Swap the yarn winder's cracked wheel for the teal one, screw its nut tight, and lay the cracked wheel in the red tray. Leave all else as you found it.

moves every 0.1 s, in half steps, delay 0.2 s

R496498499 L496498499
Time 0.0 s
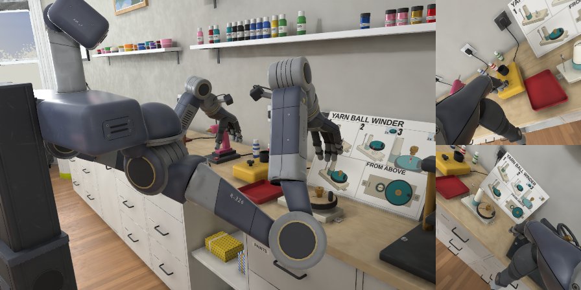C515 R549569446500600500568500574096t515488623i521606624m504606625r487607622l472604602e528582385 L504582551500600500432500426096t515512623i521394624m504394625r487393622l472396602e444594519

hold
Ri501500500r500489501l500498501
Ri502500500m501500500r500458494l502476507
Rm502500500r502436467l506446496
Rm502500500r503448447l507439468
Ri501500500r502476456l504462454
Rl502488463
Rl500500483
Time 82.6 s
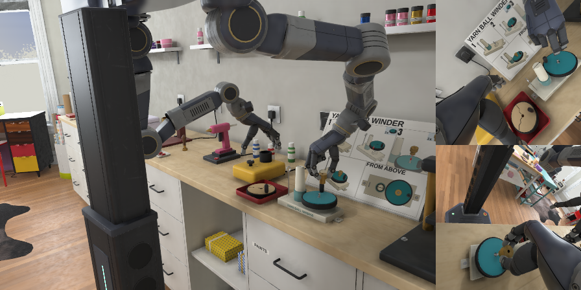C515 R574601508500600499400500501019t516531624i524563625m506566624r490543556l478542551e579509453 L529588543499600499408498462096t515521618i521385619m504385620r487384617l472388596e438567512

R498504498500420498500
R498504502500442500500
R498510502500478500500 L498500502
R496510497
R499508496
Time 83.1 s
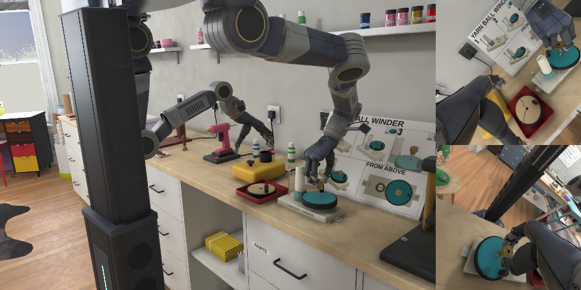C515 R573606509500600500410500457019t516531624i524563625m506566624r490543556l478542551e572513466 L525587546498600499407498463096t515521618i521385619m504385620r487384617l472388596e436567511

hold
hold
hold
hold
hold
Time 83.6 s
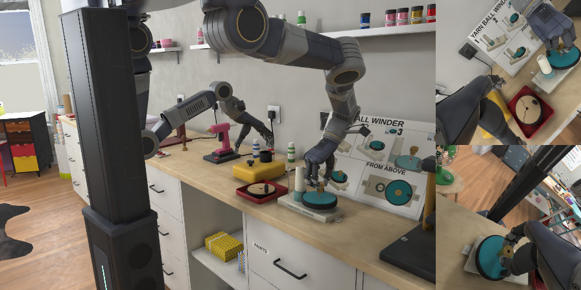C515 R573608509500600500410500456019t516531624i524563625m506566624r490543556l478542551e572514467 L525587546498600500407498463096t515521618i521385619m504385620r487384617l472388596e436567511

hold
R498498498 L499500496
hold
R498498498
hold
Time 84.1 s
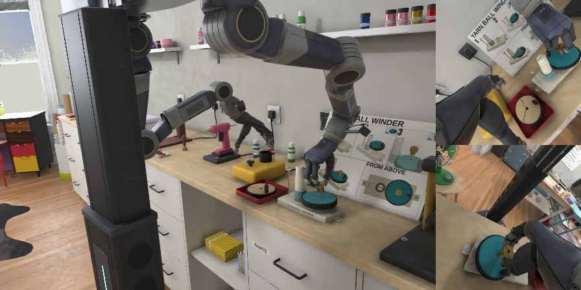C515 R573608509500600500410500456019t516531624i524563625m506566624r490543556l478542551e572514467 L525587546498600500407498463096t515521618i521385619m504385620r487384617l472388596e436567511

hold
R496500499
R494502499
R494502499
R496504499
R498506500
R498508498
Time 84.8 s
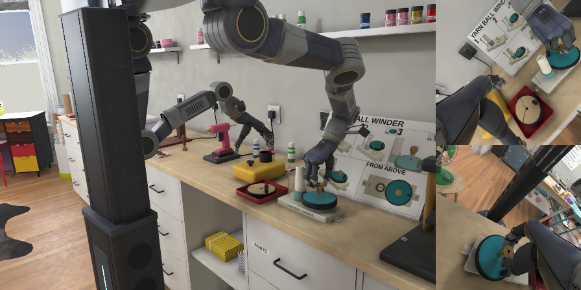C515 R573608509500600500410500456019t516531624i524563625m506566624r490543556l478542551e571514467 L525587546498600500407498463096t515521618i521385619m504385620r487384617l472388596e436567511

R496504497
hold
hold
hold
R498502500
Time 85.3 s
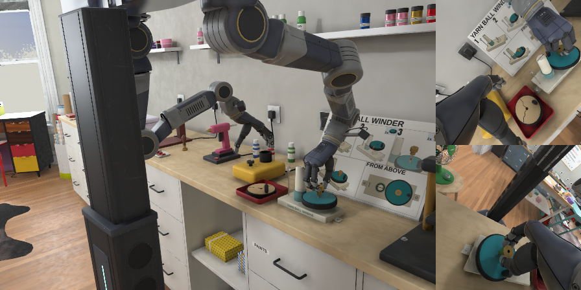C515 R573610509500600500410500456019t516531624i524563625m506566624r490543556l478542551e571515467 L525587546498600500407498463096t515521618i521385619m504385620r487384617l472388596e436567511

R498504500
R496504499
R498502498500502500500
R498500500500516500500
R498500500500532500500
R496500499500552500500
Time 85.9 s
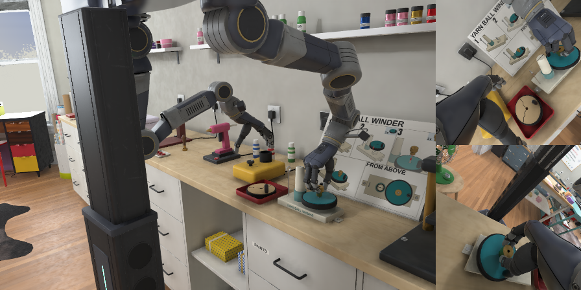C515 R573611509500600500409500458019t516531624i524563625m506566625r490543556l478542551e571516467 L525587546498600500407498463096t515521618i521385619m504385620r487384617l472388596e436567511

R498500500500568500500
R498500500500584500500
R498500500500596498500e530492406
R498500502502600498500
R500502502502600500500
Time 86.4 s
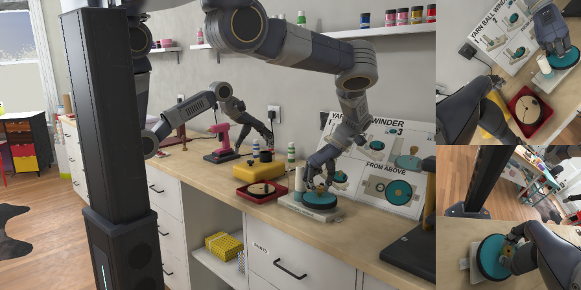C515 R572611509500600499402500520018t516531624i524563625m507566624r490543556l478542551e578515447 L525587546498600500407498463096t515521618i521385619m504385620r487384617l472388596e436567511

R500502502502600500500
R500500502500602498500t499514496i498495499
R502500502500600498500
R502502502500594500500
R502500502502572500500
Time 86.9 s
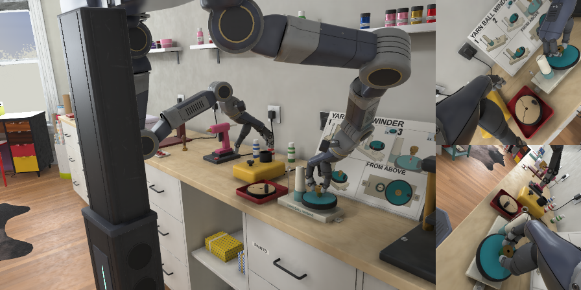C515 R572611509500600499460501592019t516531624i524563625m506565624r490543556l478542551e581507429 L525587546498600500407498463096t515521618i521385619m504385620r487384617l472388596e436567511

R502500500502546498500
R504500503500534498500e500484533
R504500501500532498500
R504500499500530498500t498516495e499498516
R504502501498530498500e498508510
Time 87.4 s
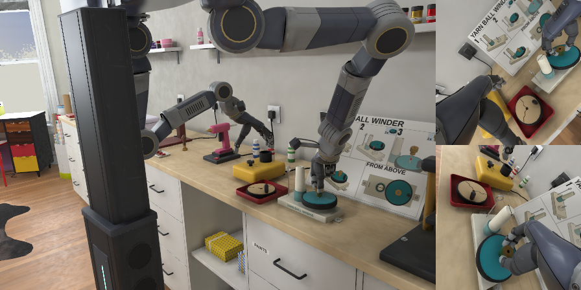C515 R572611509499600500511500599019t516530624i523563625m506565624r490543556l478542551e583497439 L525587546498600500407498463096t515521618i521385619m504385620r487384617l472388596e436567511

R504500503498548498500e498522502
R506500501500576498500e495554485
R504502501500594498500e485600461
R504502499498600500500
R505502497498602500500
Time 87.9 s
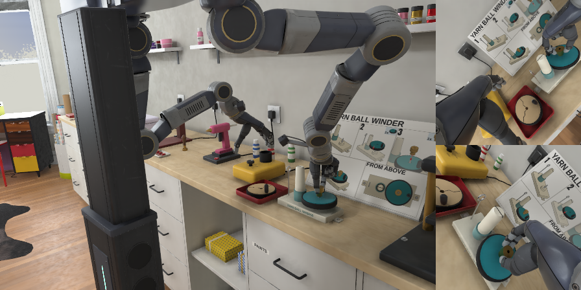C515 R571611509499600501561500579019t515530624i523562625m506565624r490543556l478542551e581509436 L525587546498600500407498463096t515521618i521385619m504385620r487384617l472388596e436567511

R505502497498602498500
R503502496498602498500e458574549
R503502494498602500500
R501502494498602500500e456550559
R501502494498602500500
